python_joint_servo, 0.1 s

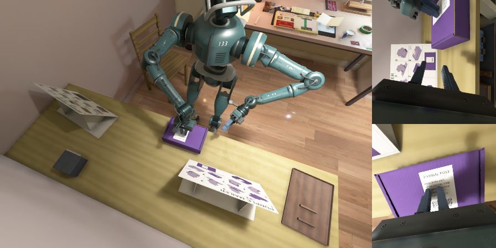R joints 96 3 -118 75 95 -61 65, 513 22 83, 15 2 -99, 11 -99 -1, 16. L joints 40 84 -83 136 -30 -33 9, 408 234 132, 84 -37 -40, -37 16 -92, 40. Torso joints 433. Base. Camera 869 230 1007, -40 -21 -89, -44 90 -2
right.servo_j([1.667, 0.057, -2.051, 1.312, 1.657, -1.071, 1.138])
right.gripper.move(0.016)
left.servo_j([0.703, 1.466, -1.455, 2.377, -0.530, -0.578, 0.154])
left.gripper.move(0.040)
torso.move(0.433)
base.move(0.000, 0.000, 0.000)

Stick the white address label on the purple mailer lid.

right.servo_j([1.714, 0.090, -2.075, 1.450, 1.638, -1.044, 1.235])
left.servo_j([0.703, 1.466, -1.455, 2.378, -0.530, -0.579, 0.153])
